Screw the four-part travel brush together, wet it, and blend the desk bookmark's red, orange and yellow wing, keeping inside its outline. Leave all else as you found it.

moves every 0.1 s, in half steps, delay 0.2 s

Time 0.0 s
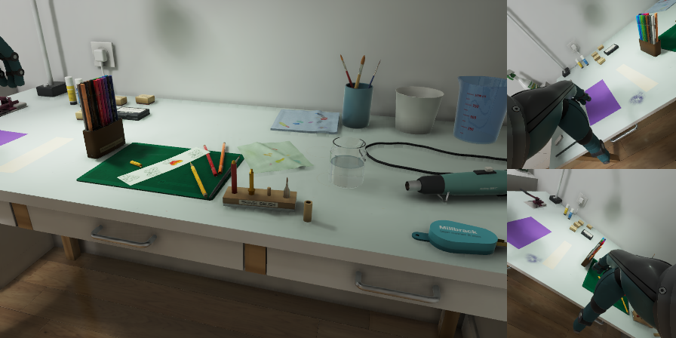C525 R392539406500600501528499596096t515488623i521606624m504606625r487607622e393426319 L313550436500600501472501404096t515512623i521394624m504394625r487393622e225495454

hold
B500498500
B500493500
B500485500
B500477500
B500470500
B500463500
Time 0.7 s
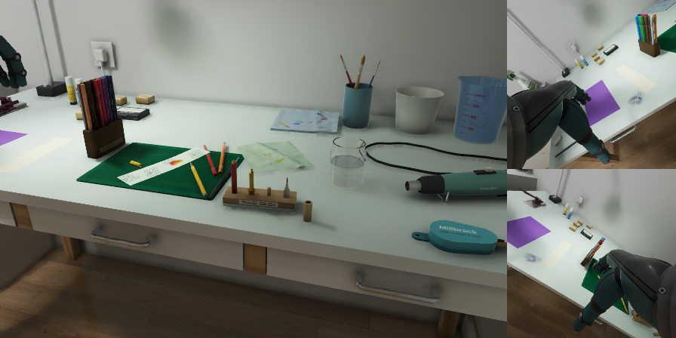C525 R395539405500600501528499596096t515488623i521606624m504606625r487607622e398426317 L317550435500600501472501404096t515512623i521394624m504394625r487393622e230495453

B500456500
B500449500
B500443500
B500438500
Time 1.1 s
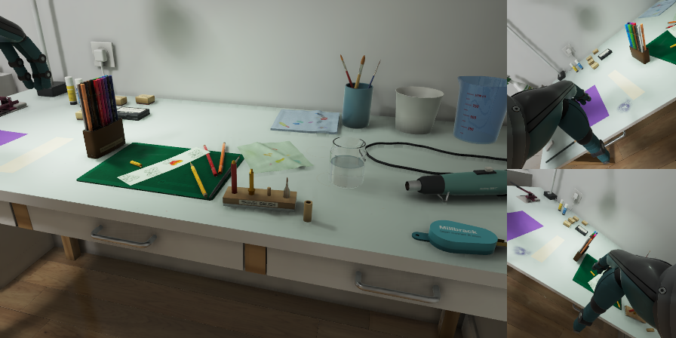C525 R412539400500600501528499596096t515488623i521606624m504606625r487607622e414426313 L334550430500600501472501404096t515512623i521394624m504394625r487393622e246495448

B500434499
B500430499
B500427500
B501424500
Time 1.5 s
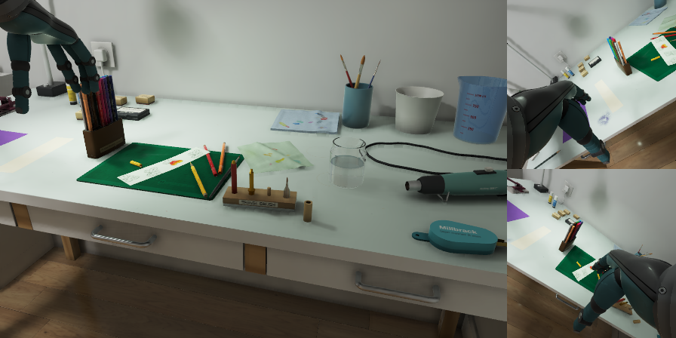C525 R434539393500600501528499596096t515488623i521606624m504606625r487607622e439426305 L356550424500600501472501404096t515512623i521394624m504394625r487393622e271495441

B501423500
B500422500
B500422500
B500422499
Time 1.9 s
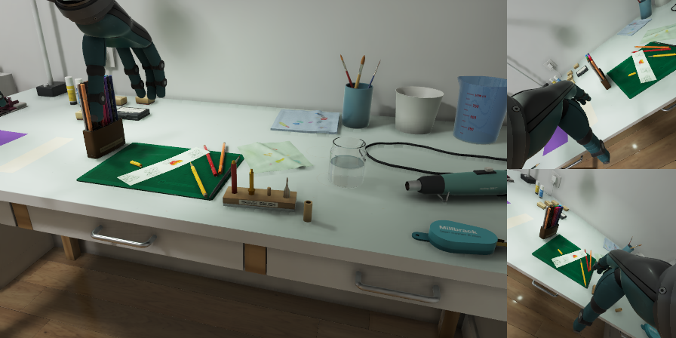C525 R464539385501600501528499596096t515488623i521606624m504606625r487607622e468426296 L386550416500600501472501404096t515512623i521394624m504394625r487393622e300495432

B500423499
B500425500
B501428500
B501432500
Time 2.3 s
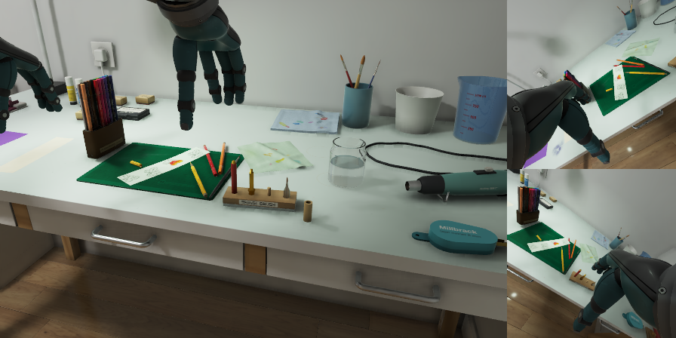C525 R494539376500600501529499596096t515488623i521606624m504606625r487607622e498426288 L416550406500600501472501404096t515512623i521394624m504394625r487393622e330495423

B500437500
B500442500
B500448500
B500453500
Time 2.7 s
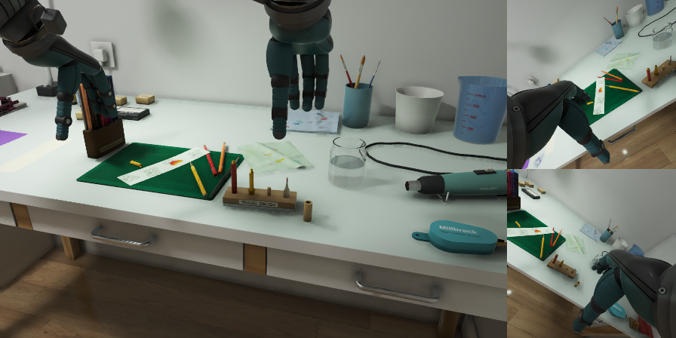C525 R519539368501600501528499596096t515488623i521606624m504606625r487607622e523426280 L441550399500600501472501404096t515512623i521394624m504394625r487393622e355495416

B500460500
B501467499
B500475499
B500482500
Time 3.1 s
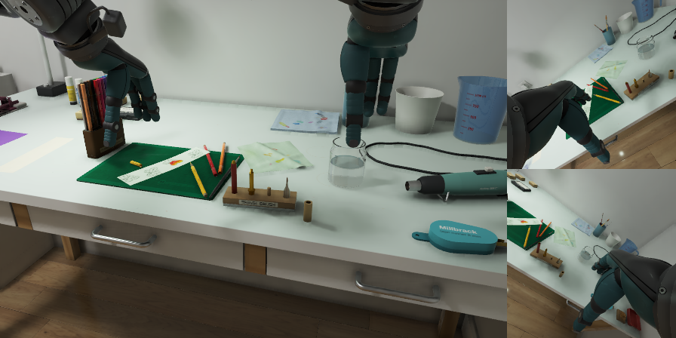C525 R537539363501600501528499596096t515488623i521606624m504606625r487607622e539426276 L459550394500600501472501404096t515512623i521394624m504394625r487393622e371495412

B500490500
hold
hold
hold
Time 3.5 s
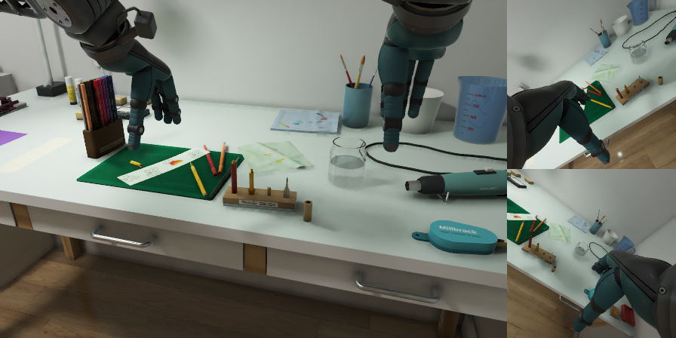C525 R543539361501600501529499596096t515488623i521606624m504606625r487607622e544426274 L465550392500600501472501404096t515512623i521394624m504394625r487393622e376495410

hold
hold
hold
Li501500500r500507501
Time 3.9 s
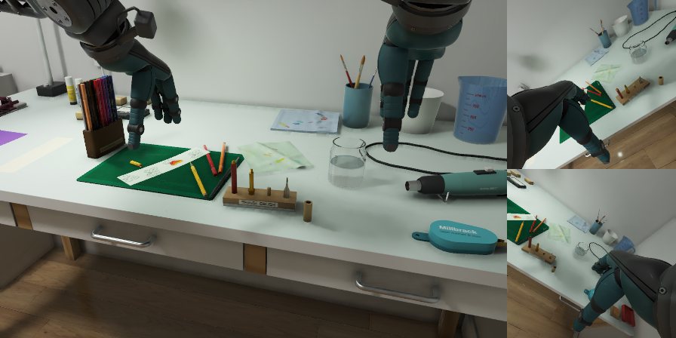C525 R543539361500600501529499596096t515488623i521606624m504606625r487607622e543426274 L465550392500600501472501404096t515512623i521394624m504394625r487393622e376495410

Li502500500m501500500r500533498
Li502500500m502500500r502561474
Lr502554453
Lr504529451
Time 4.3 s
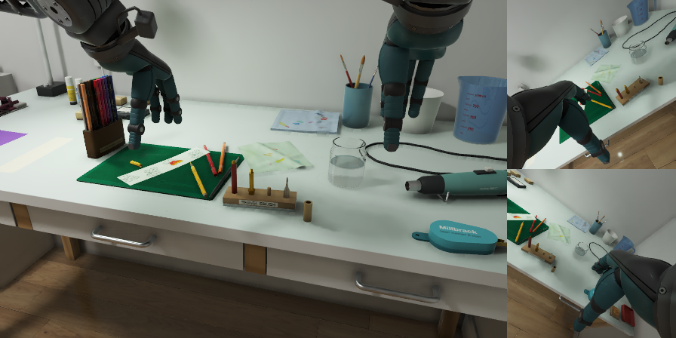C525 R543539361500600501529499596096t515488623i521606624m504606625r487607622e543426274 L465550392500600501472501404096t515512623i523395624m505394625r486431617e376495410

Lr502507473
Lr500502492
Lr500500495
Rm500499500
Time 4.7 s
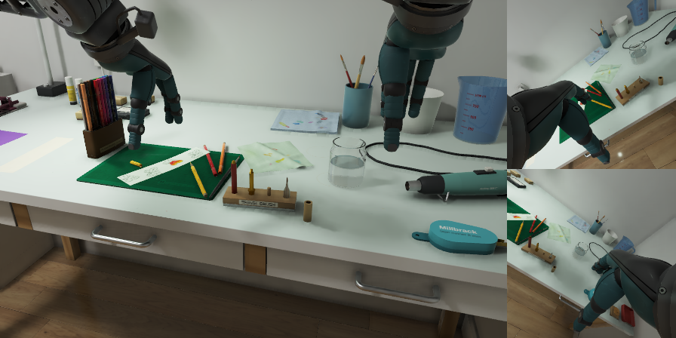C525 R543539361500600501529499596096t515488623i521606624m504606625r487607622e543426274 L465550392500600501472501404096t515512623i523394624m506394625r490460570e376495410

Ri498500500m500488501r500494501
Ri496500500m500457488r500467498
Ri495500500m502442464r502438474
Rm502457455r502445453
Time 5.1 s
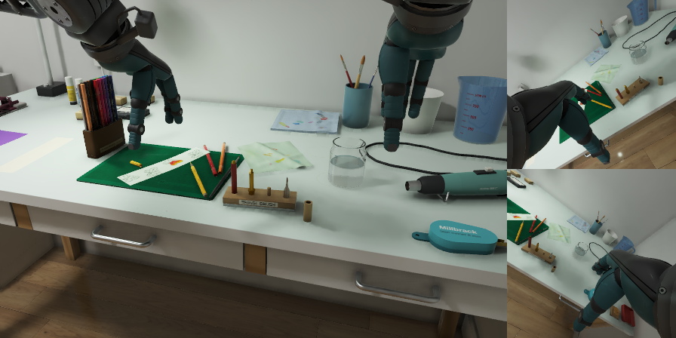C525 R543539361500600501529499596094t515488623i519606624m504588625r487595623e543426274 L465550392500600501472501404096t515512623i523394624m506394625r490460566e376495410

Ri498500500m502481466r504471450
hold
Rm500498493
Rm500499495r500500496
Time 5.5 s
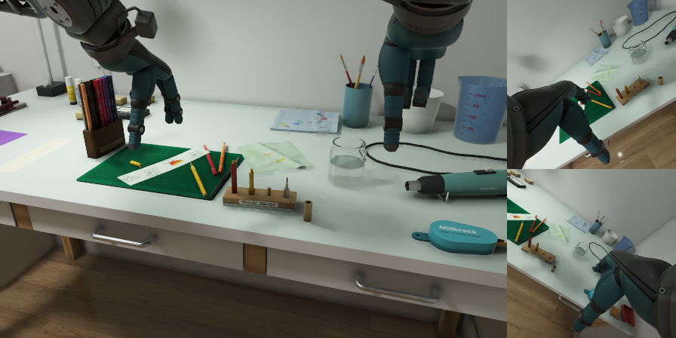C525 R543539361500600501529499596072t515488623i516605624m506544579r490540570e543426274 L465550392500600501472501404096t515512623i523394624m506394625r490460566e376495410

hold
R503500501m500500499
R506500504503502501500
R510502507505504502500e513526481
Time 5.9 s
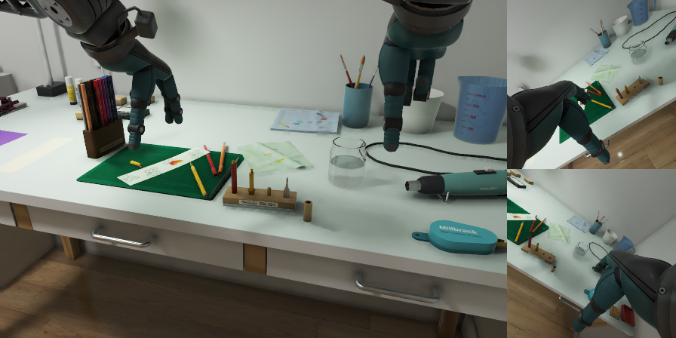C525 R543539361500600501529499596072t515488623i515605624m506543574r490540566e543426274 L465550392500600501472501404096t515512623i523394624m506394625r490460566e376495410

R510504508508506503500e520540471
R512506512509508505500e523548469
R512508516509508505500e526556470
R510512522508506507500e530570470
